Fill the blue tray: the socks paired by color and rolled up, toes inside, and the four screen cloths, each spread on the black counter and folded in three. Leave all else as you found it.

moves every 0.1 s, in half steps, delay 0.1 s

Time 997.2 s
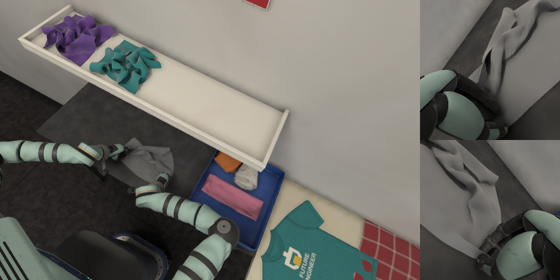C562 R477738320500600500543500590000t514536601i517548603m504550604e530672264 L430738349500600500436500423012t513472604i518448605m504447605e341684325

Rt500503499i500496499m500499500 Lt501487496i500509497m500503499
Rt500505499i500494499m500498500 Lt501488496i499509497m500504499
Rt500506498 Lt501490496
Ri500493498 Li499508497m500503499
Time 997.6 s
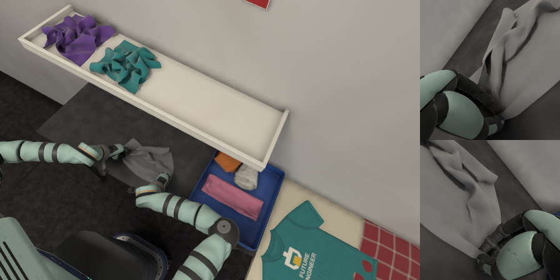C562 R477738320500600500543500590000t514536601i517548604m504549604e530672264 L430738349500600500436500423001t514465602i518453604m504449604e341684325

Rt500508497m500497499 Lt501491496
Ri499493497
Lt501491496
hold
hold
Rt501508497
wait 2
R502490496 L500490494500498500500
R503482495 L502482490500496500500
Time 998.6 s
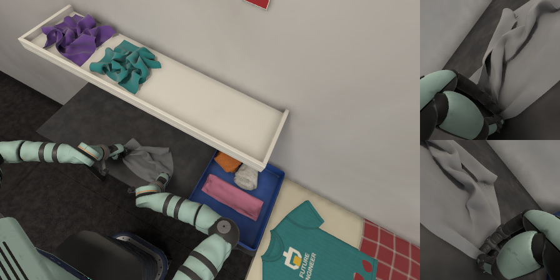C562 R477738320500600500543500590000t513537602i517548604m504547604e530671264 L430738349500600500436500423000t514464602i517453604m503450604e341684325

R503478495 L504478489501496502500m500502500
R505476493 L505474488501496502500
R507470489502498499500 L506468482502494499500i500509497
R508462485504496499500 L507460474503492497500
